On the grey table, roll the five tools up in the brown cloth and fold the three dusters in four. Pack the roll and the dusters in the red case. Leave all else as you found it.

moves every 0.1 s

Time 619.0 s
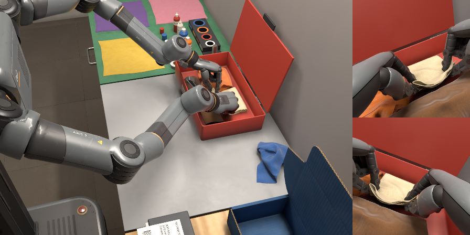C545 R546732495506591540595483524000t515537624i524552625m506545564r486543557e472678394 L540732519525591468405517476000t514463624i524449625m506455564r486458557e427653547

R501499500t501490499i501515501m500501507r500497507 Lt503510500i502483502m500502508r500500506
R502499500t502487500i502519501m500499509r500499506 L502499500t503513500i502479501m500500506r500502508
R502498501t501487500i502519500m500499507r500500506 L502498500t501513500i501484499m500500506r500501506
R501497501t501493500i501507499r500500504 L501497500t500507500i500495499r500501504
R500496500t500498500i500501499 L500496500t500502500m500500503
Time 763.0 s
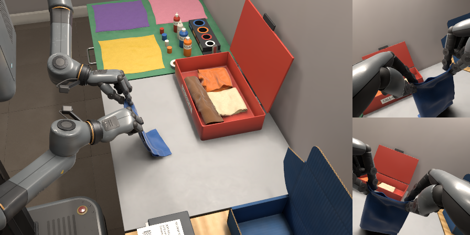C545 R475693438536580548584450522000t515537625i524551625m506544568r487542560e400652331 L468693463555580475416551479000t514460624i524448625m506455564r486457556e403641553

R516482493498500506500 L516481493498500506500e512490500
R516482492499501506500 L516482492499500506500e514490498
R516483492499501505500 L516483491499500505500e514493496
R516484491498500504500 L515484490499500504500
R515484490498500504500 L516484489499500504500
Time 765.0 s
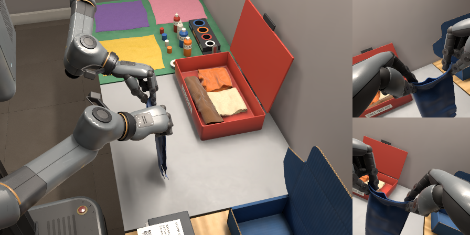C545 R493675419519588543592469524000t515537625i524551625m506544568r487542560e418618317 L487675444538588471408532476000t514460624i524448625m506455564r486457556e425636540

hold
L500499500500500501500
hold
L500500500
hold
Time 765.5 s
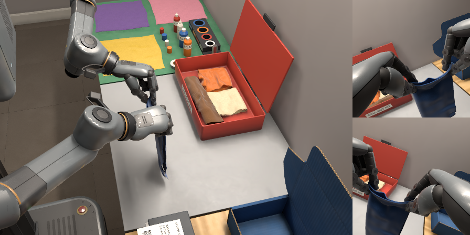C545 R493675419519588543592469524000t515537625i524551625m506544568r487542560e418618317 L487675444537588471408531477000t514460624i524448625m506455564r486457556e425636540

hold
hold
hold
hold
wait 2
R501499502 L501499502
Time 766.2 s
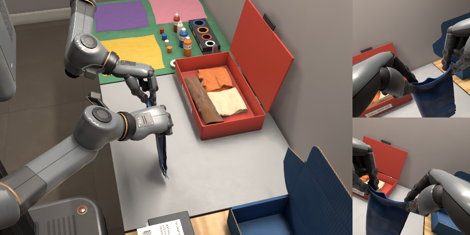C545 R493675419519588543592469524000t515537625i524551625m506544568r487542560e418618317 L487675444537588471408531477000t514460624i524448625m506455564r486457556e425636540

R503499504500500501500 L502499504
R505499508 L504499508
R506499511499500501500 L506498511499500501500
R507498514 L508498514
R508497516500500501500 L509498516500500501500e495490511
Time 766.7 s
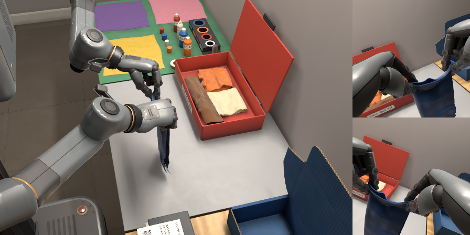C545 R497674425517589543592470524000t515537625i524551625m506544568r487542560e425620319 L490674450536588470408530476000t514460624i524448625m506455564r486457556e423634543

R509498516500500501500 L509499517500500501500e495489511
R509498515500500501500 L509498516500500501500
R509498516500500502500 L509498516500500501500
R509499516 L509499516500500501500
R509499516499500501500 L509500517499500501500
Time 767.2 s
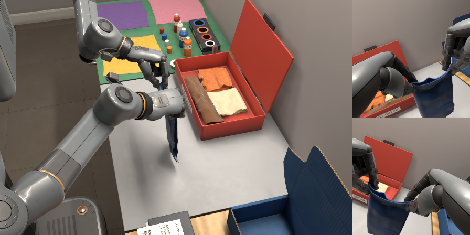C545 R502674434515589542593473524000t515537625i524551625m506544568r487542560e434627325 L495674458534589470407528476000t514460624i524448625m506455564r486457556e419629549

R509499516 L509500517499500502500
R509499517500500501500e517509512 L509499517
R508500516500500502500 L509499516500500501500
R509500516 L508500516500500501500
R508500516500500501500 L508500516500500502500e496490506
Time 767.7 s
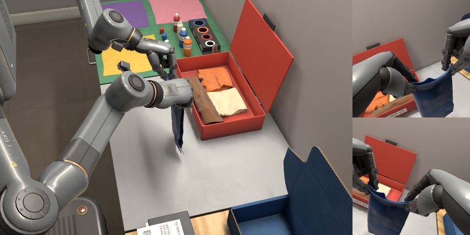C545 R506674443513590542594476524000t515537625i524551625m506544568r487542560e443633332 L499674468531590469406525476000t514460624i524448625m506455564r486457556e415625554

R508500516499500501500 L509500517e496489506
R509500516499500502500 L509500516499500501500
R509501516 L509501516499500502500
R508502516500500501500 L509502516
R508501514500500502500 L508501515500500501500
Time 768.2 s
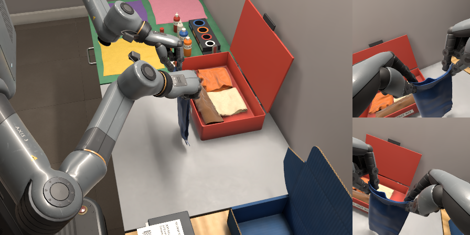C545 R511674452510591541594479525000t515537625i524551625m506544568r487542560e450638340 L504674477529590468405522476000t514460624i524448625m506455564r486457556e413621556

R507502511 L506502512500500502500
R504503507500500501500 L504502507
R502502504500501501500 L503503504500499501500
R501500502
hold
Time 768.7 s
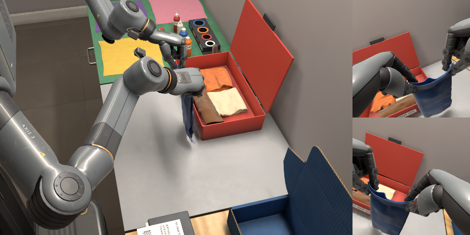C545 R513676455508591541595481524000t515537625i524551625m506544568r487542560e453640344 L506675480527591468405520475000t514460624i524448625m506455564r486457556e412620557

L499500500
hold
hold
hold
hold
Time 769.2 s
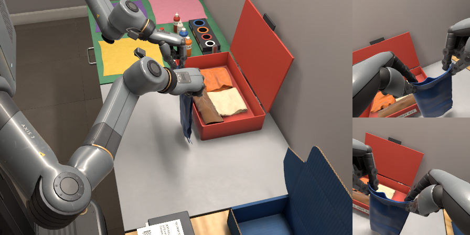C545 R513675455508591541595480524000t515537625i524551625m506544568r487542560e453640344 L506676480527591468405520475000t514460624i524448625m506455564r486457556e412620557

hold
R499502499499500501500 L499502500500500501500
R497504499499500502500 L497504499499500502500
R495507499500500503500 L495507498499501502500
R492511498499500503500 L492510498499500503500
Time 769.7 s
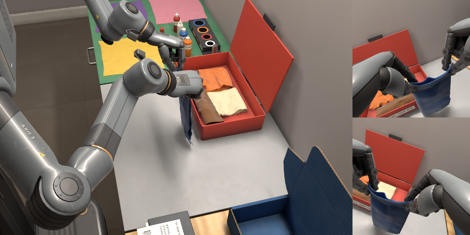C545 R511678454505592540596484524000t514537625i524551625m506544568r487542560e453640344 L504678479524591467404517476000t514460624i524448625m506455564r486457556e412620557

R489513497499500503500 L489513498499500504500
R487513497499500504500 L487514497499500504500e498501501
R486513497499500504500 L486513497499500504500
R486513497499499504500 L486512497499500504500
R485513496499499503500 L485512496499500504500
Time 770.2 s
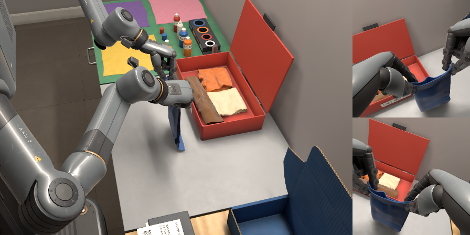C545 R504685452499593538596491525000t514537625i524551625m506544568r487542560e450641342 L497685478517592465404509475000t514460624i524448625m506455564r486457556e410622557

R485512496499500503500e495500495 L485512496500500503500
R485512496499500504500 L485512496500500503500
R485513496499500504500 L485513496499500504500
R486513496499500503500 L486514497499500504500
R487513497499500503500 L486514497499500503500
